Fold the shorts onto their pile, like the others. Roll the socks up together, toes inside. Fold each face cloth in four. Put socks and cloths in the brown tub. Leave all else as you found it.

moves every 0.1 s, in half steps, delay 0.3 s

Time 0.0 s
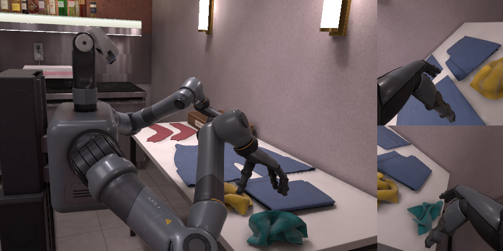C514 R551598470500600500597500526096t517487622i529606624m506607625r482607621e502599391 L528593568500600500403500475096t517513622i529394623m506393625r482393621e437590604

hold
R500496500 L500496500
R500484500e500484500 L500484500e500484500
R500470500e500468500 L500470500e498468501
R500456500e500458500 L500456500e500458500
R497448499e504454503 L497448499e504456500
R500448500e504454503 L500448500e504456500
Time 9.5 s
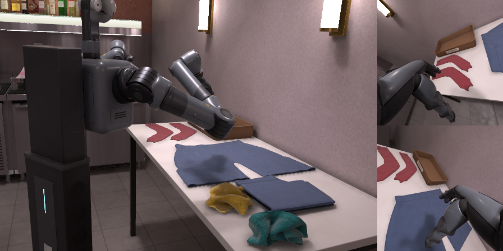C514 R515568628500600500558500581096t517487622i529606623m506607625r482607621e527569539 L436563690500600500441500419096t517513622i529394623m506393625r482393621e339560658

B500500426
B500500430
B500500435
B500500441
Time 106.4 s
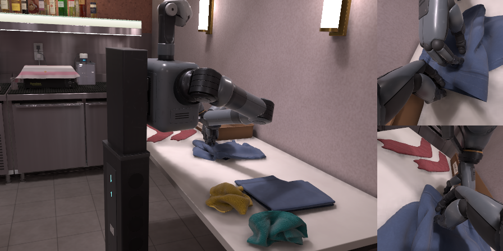C514 R530630674500600500493500600009t517534623i525559625m506559625r486560621e570563570 L532634698497599510408493539006t517465624i524442625m506442625r486441621e431550695

R500504500
hold
R500502500
R500504500
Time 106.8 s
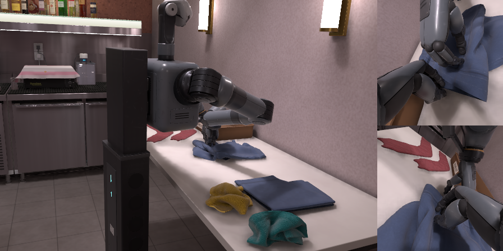C514 R530631674500600500493500600009t517534623i525559625m506559625r486560621e570564570 L532635698497599510408493539007t517465624i525442625m506442625r486441621e431550695

hold
R500504500
hold
Li500499501
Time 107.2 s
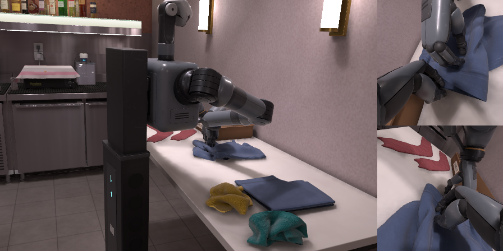C514 R530631674500600500493500600009t517534623i525559625m506559625r486560621e570564570 L532635698497599510408493539007t517465624i525442625m506442625r486441621e431550695

R501500502
hold
R498500501
R492500497
R486502494
R481504494 Li500498500
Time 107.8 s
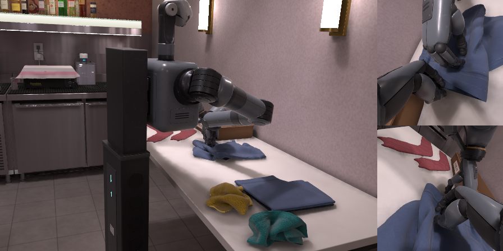C514 R530632674500600500493500600009t517534623i525559625m506559625r486560621e569565570 L532634698497599510408493539006t517465624i524442625m506442625r486441621e431550695

R481504494
R481502494
R481502494
R479502495
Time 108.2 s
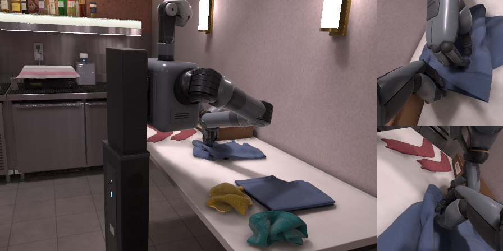C514 R527632673500600500492500600009t517534623i525559625m506559625r486560621e569566569 L532634698497599510408493539006t517465624i524442625m506442625r486441621e431550695

R481504494
R481504494
R481504494t501500501
R480502492
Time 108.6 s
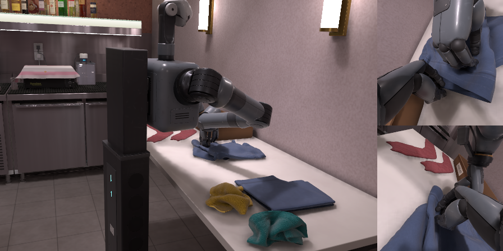C514 R523632672500600500493500600009t517534623i525559625m506559625r486560621e568567569 L532635698497599510408493539007t517465624i525442624m506442625r486441621e431550695

R480502492
R479504495
R479502495
R479502493t501499500
